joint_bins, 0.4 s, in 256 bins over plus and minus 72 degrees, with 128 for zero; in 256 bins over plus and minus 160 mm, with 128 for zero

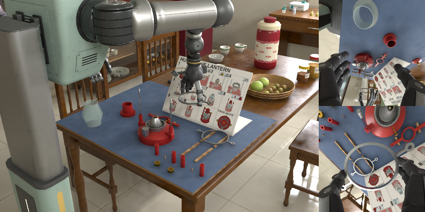R joints 90 25 -111 83 -69 2 90, 570 -147 219, 0 0 -100, 51 86 0, 115, tips 0 -68 146, 23 63 147, 0 65 146, -23 87 141. L joints 104 74 -123 124 -50 0 -23, 430 270 269, 13 -35 -93, 94 34 0, 104, tips 0 62 145, 23 -60 146, 0 -60 146, -23 -60 146. Torso joints 887. Base. Camera -575 -951 863, 68 59 -44, 65 -76 -3

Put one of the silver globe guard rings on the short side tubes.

138 117 128 138 125 133 149 202 128 128 128 128 128 128 128 128 128 128 128 128 128 128 128 128 129 128 128 210 128 128 128 128 128 128 128 128 128 128 128 128 130 128 128 128
